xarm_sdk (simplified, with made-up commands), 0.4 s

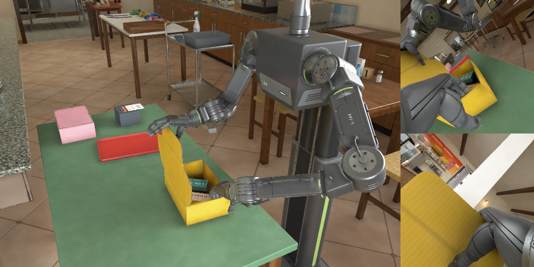R 536 -15 256, 66 0 -75, 75 0 66, 81, tips 12 -10 103, 18 88 105, 3 90 105, -11 90 102, -24 87 86. L 388 166 84, 3 -25 -97, -10 96 -25, 53, tips 13 -7 105, 18 -72 105, 3 -72 105, -10 -73 102, -23 -75 92. Base. Camera 791 956 796, -33 -82 -46, -93 37 0
right.set_servo_cartesian([535.7, -15.1, 256.2, 138.4, -0.1, 89.8])
right.set_gripper_position(850)
right.move_thumb(12.3, -10.5, 103.1)
right.move_index(17.6, 88.3, 104.5)
right.move_middle(3.3, 89.6, 105.3)
right.move_ring(-10.9, 90.2, 102.0)
right.move_little(-23.5, 86.9, 86.3)
left.set_servo_cartesian([388.2, 166.4, 84.3, -165.5, 0.0, -174.0])
left.set_gripper_position(557)
left.move_thumb(12.5, -6.7, 104.5)
left.move_index(17.8, -71.9, 105.5)
left.move_middle(2.7, -72.3, 104.7)
left.move_ring(-10.0, -72.8, 101.9)
left.move_little(-23.4, -74.6, 91.5)
base.move(0.0, 0.0, 0.0)

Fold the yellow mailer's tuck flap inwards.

right.set_servo_cartesian([528.4, -15.5, 259.5, 124.6, -0.1, 89.8])
right.move_thumb(12.4, -10.1, 103.7)
right.move_index(17.6, 89.6, 104.4)
right.move_middle(3.4, 89.4, 105.3)
right.move_ring(-10.9, 90.1, 102.0)
right.move_little(-23.7, 88.3, 86.1)
left.set_servo_cartesian([387.4, 166.1, 81.4, -165.9, -0.2, -174.0])
left.set_gripper_position(553)
left.move_thumb(12.6, -7.4, 104.5)
left.move_index(17.9, -71.7, 105.5)
left.move_middle(3.7, -72.3, 105.7)
left.move_ring(-10.9, -72.1, 101.9)
left.move_little(-23.3, -74.6, 91.5)
